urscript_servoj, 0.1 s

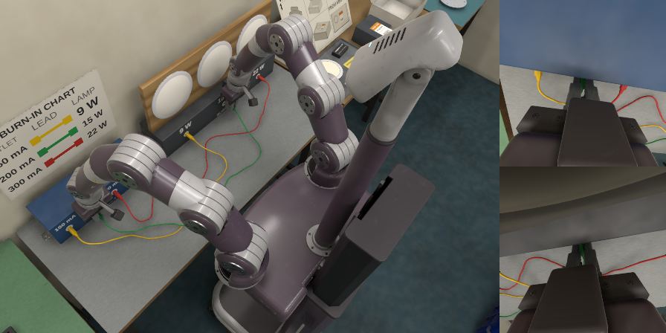R joints 9 35 7 107 4 21 -13, 490 -250 54, 18 0 -98, 1 -100 0, 12. L joints 19 33 16 96 7 26 -25, 488 327 54, 17 0 -99, 1 -100 0, 11. Torso joints 641. Base. Camera -132 469 1118, 32 -45 -84, -76 -65 6
servoj([0.1550, 0.6102, 0.1282, 1.8592, 0.0712, 0.3661, -0.2282]) # right
rq_move(224) # right
servoj([0.3399, 0.5723, 0.2749, 1.6790, 0.1256, 0.4584, -0.4405]) # left
rq_move(224) # left
set_torso([0.641])
set_base([0.000, 0.000, 0.0000])

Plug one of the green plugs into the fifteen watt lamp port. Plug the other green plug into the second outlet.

servoj([0.1525, 0.6229, 0.1221, 1.8397, 0.0680, 0.3793, -0.2225]) # right
rq_move(255) # right
servoj([0.3364, 0.5860, 0.2680, 1.6603, 0.1215, 0.4697, -0.4330]) # left
rq_move(255) # left
set_base([0.000, 0.000, -0.0003])
